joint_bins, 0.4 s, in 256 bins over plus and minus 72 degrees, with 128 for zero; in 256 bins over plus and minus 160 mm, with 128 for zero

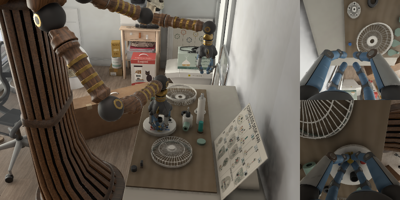R joints 36 42 -103 96 41 -86 -61, 531 -15 831, 0 0 -100, -62 78 0, 15, tips 0 -16 178, 17 0 178, 0 18 178, -17 1 178. L joints 47 62 -79 68 60 -89 64, 790 407 994, 0 0 -100, -70 -71 1, 33, tips 0 26 179, 26 0 178, 0 -26 178, -27 0 178. Torso joints 534. Base. Camera 623 -1470 1886, -9 85 -52, 99 10 0

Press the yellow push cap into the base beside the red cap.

128 128 128 129 128 127 128 26 128 112 136 148 128 140 128 150 141 107 128 141 123 122 126 113 124 140 127 44 128 128 128 128 128 128 128 128 128 128 128 128 128 128 128 128
